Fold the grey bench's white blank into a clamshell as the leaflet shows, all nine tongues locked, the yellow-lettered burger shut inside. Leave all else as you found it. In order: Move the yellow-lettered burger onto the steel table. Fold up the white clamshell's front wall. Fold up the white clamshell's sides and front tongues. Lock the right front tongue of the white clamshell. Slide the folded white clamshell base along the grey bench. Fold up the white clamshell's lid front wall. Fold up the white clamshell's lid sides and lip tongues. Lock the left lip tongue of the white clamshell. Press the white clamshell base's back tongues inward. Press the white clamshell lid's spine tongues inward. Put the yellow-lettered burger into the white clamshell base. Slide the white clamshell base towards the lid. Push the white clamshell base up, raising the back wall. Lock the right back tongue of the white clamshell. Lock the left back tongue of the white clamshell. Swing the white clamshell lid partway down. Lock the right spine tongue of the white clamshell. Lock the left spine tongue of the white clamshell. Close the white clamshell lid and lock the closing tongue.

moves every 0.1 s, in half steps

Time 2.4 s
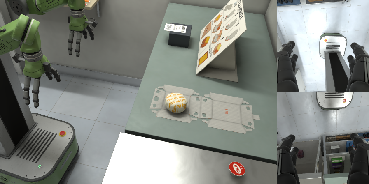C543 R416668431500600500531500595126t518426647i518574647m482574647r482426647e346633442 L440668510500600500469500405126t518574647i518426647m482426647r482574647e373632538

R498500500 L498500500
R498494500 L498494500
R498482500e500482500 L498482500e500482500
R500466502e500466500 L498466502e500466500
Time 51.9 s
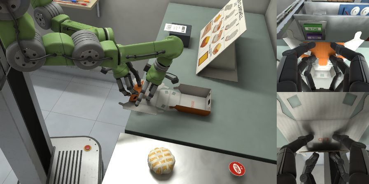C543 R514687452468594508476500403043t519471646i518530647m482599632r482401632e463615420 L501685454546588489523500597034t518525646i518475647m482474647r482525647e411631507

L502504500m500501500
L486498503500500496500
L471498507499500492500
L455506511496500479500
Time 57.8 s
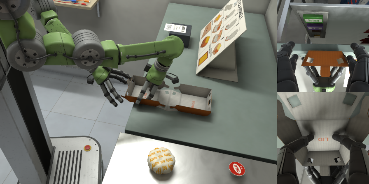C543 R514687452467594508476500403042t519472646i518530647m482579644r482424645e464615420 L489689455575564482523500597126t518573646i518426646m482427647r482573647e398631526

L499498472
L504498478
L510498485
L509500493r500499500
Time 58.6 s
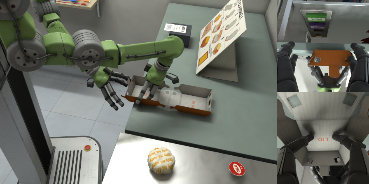C543 R514687452468594508476500403042t519472647i518530647m482579644r482424645e464615420 L490689450575564483522500597126t518574646i518426646m482426646r482575646e402633523

L502500498
L494500499r500497501
L485500505
L488504515r500499500
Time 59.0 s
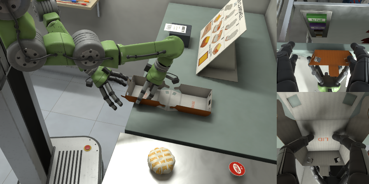C543 R514687452467594508476500403042t519472646i518530647m482579644r482424645e464615420 L489689451575564482523500597126t518574646i518426646m482426646r482573647e401632525

L498508524r500501500
L507506531t500500501
L513502533
L511498533
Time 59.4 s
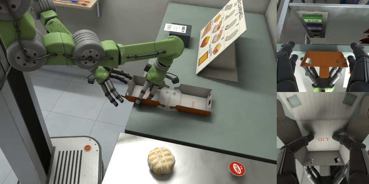C543 R514687452467594508476500403042t519472646i518530647m482579644r482424645e464615420 L490689458574564482523500597126t518574647i518426646m482426646r482574647e397631526

L505496531
L505496529
L509496525
L512498517
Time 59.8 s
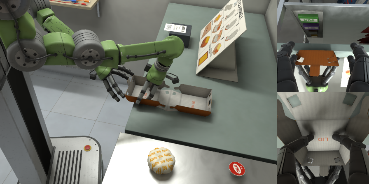C543 R514687452467594508476500403042t519472647i518530647m482579644r482424645e464615420 L492689463574564482523500597126t518574647i518426646m482425646r482574647e392629526

L513498509m500501501
L512500501
L510500499m500502501
L508500497
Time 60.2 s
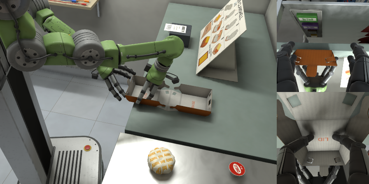C543 R514687452468594508476500403042t519472647i518530647m482579644r482424645e464615420 L493689464574564482524500597126t518574647i518426646m482423646r482574647e391629525

Lm500504502
hold
L504500498m500505502
L496500500
L486500501m500505502
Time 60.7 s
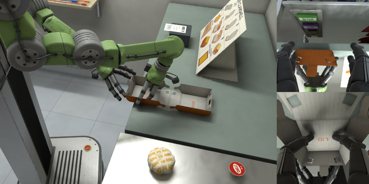C543 R514687452468594508476500403042t519472647i518530647m482579644r482424645e464615420 L493689464574564481524500597126t518574647i518426646m482425646r482574647e391629525

L473500493m500502501
L464500480m500499499
L467502472m500498499
L477504473
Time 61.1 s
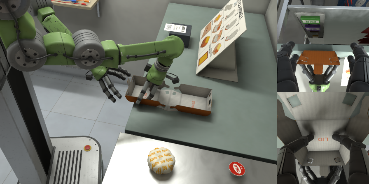C543 R514687452468594508476500403042t519472647i518530647m482579644r482424645e464615420 L486689461575564482523500597126t518574647i518426646m482428647r482574647e394629530

L488502483
hold
L500500498
hold
Rm500506497r500494497
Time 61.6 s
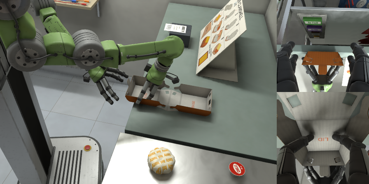C543 R514687452467594508476500403042t519472647i518530647m482579644r482424645e464615420 L485689459575564482523500597126t518574647i518426646m482427647r482574647e396629531

Rm500510494r500490495
Rm500510494r500490495
Rm500510494r500490494
Rm500504497r500492495
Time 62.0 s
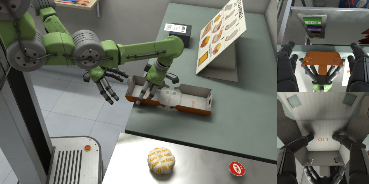C543 R514687452468594508476500403042t519472646i518530647m482590638r482413640e464615420 L485689459575564482523500597126t518574647i518426646m482427647r482574647e396629531

Rm500501499r500495497
Rm500499501r500499499
hold
hold
hold
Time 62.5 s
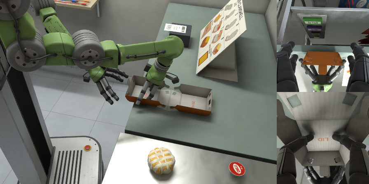C543 R514687452468594508476500403043t519471646i518530647m482591638r482410637e464615420 L485689459574564482523500597126t518574647i518426646m482427647r482574647e396629531

R496494498
R498474496
R513454495r500500501
R519448494r500501501
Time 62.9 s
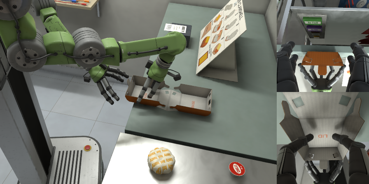C543 R516681452467594508476500403043t519471647i518530648m482591638r482409638e464612420 L485689459574564482523500597126t518574647i518426646m482427647r482574647e396629531

R513464495r500500501
hold
hold
R515498495497500490500t500491501i500508500m500487507r500513507 L492518501499500494500t500499500i500502501r500499500
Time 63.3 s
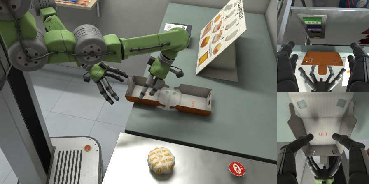C543 R517678451467594508476500403044t519471647i518530648m482590638r482410639e466610420 L485689459575564482523500597126t518574647i518426646m482427647r482574647e396629531

R533496491494500477500t499478500i500517499m500477508r500523508 L488540501497500486500t500494500i500508501m500506500r500493500
R547494489493500469500m500474507r500526507 L496562500496500479500t500489500i500513501m500511500r500488500
R554494487492500465500t499489499r500518503 L508572497496500479500t500489500i500511500m500511500r500489500
R558494486492500461500t500500499m500487500r500513500 L511560495496500483500t500492499i500510499m500510499r500489499
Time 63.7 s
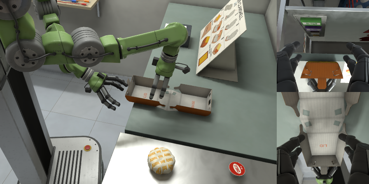C543 R527677449486599503476500403079t518450647i518545647m482565647r482436647e463612420 L485700459582554481523500597109t518563647i518438647m482437647r482563647e399634531

R558496484492500459500m500488500r500512500 L507540495497500490500t500494499i500510499m500510499r500489499
R560496484490500459500m500488500r500512500 L502520496t500495500i500510500m500510500r500489500
R558498484490500461500t500497500m500489500r500505500 Lt500494500i500511500m500512500r500488500
R556504486492500463500t500498500m500495500r500505500 Lt500493500i500512500m500512500r500487500
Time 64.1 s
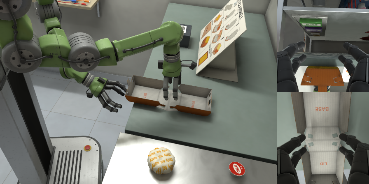C543 R542676445518598496476500403080t518451647i518547647m482549646r482448647e460616419 L487706458584550480523500597087t518554647i518452647m482451647r482547647e401637529

R547516489493498467500t500499500m500496500r500505500 Lt500492500i500511500m500511500r500488500
R529528493494498479500t500503500 Lt500491500i500512500m500512500r500488500
R510534497497500490500i500495500m500493500r500505500 Lt500491500i500512500m500512500r500488500
R502530498t500501500i500501500m500499500r500501500 Lt500491500i500512500m500512500r500488500
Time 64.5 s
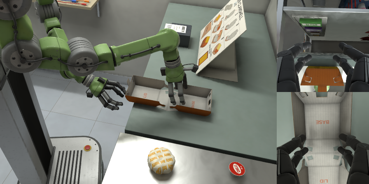C543 R548682444530595492477500403076t518453646i518545647m482545646r482454647e458621419 L487706458584550480523500597062t518543647i518466647m482465647r482533647e401637529

R498520498i500501500m500501500 Lt500492500i500512500m500512500r500489500
R498508498 Lt500489500i500505500m500505500r500495500
R496502500 Lt500488500i500505500m500505500r500496500
Rt500501500 Lt500488500m500503500
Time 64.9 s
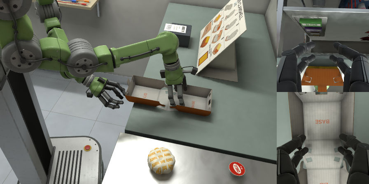C543 R548684444530595493477500403078t518452646i518547647m482547646r482454647e458622419 L487706458584550480523500597040t518530647i518474647m482474647r482525647e401637529

Lt500498499i500507499m500507499r500494499
Lt500498500i500501500m500501500r500499500
Lt500497499i500503499m500503499r500498499
Lt500492499i500507498m500507498r500494498
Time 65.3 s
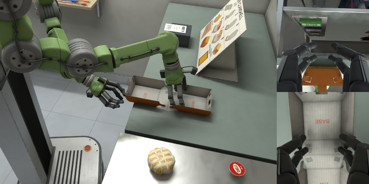C543 R548684444530595493477500403077t518453646i518547647m482547646r482454647e458622419 L487706458584550480523500597031t518525646i518478646m482478646r482522646e401637529

L498498500t500498500i500498500m500499500r500502500
Lr500503501
Li500495501
hold
hold
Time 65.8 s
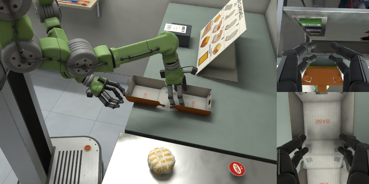C543 R548684444530595493477500403077t518453647i518547647m482547646r482454647e458622419 L487705458584550480523500597032t518524646i518476646m482477646r482523646e401637529

R498500500t500494500i500506500m500506500r500494500
R496502500t500489500i500511500m500511500r500489500
Rt500489500i500511500m500511500r500489500
Rm500508500r500492500
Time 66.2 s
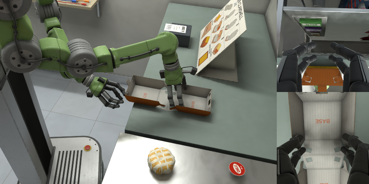C543 R548684444530595493477500403093t518445647i518554647m482555647r482445647e458622419 L487705458584550480523500597032t518524646i518476646m482477646r482523646e401637529

Rt500493500i500507500m500506500r500493500
Ri500507499m500506499r500494499
Rt500493499i500508499r500494499 L498500500
Ri500509498m500505499
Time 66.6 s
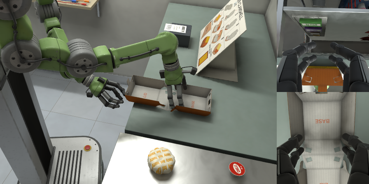C543 R548684444530595493477500403094t518444647i518554648m482559647r482441647e458622419 L486705458584550480523500597032t518524646i518476646m482477646r482523646e401637529

Rt500493498i500510498r500496499
Rm500504501r500496501
Rm500503501r500498501
R498500498
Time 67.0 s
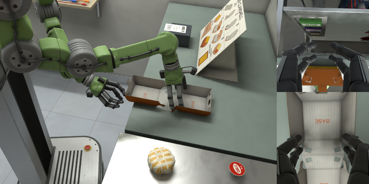C543 R548684444530595493477500403096t518443646i518555647m482562648r482438648e458622419 L486705458584550480523500597032t518524646i518476646m482477646r482523646e401637529

Rm500504500r500496500
Rm500506499r500495500
Rm500508498r500493499
hold
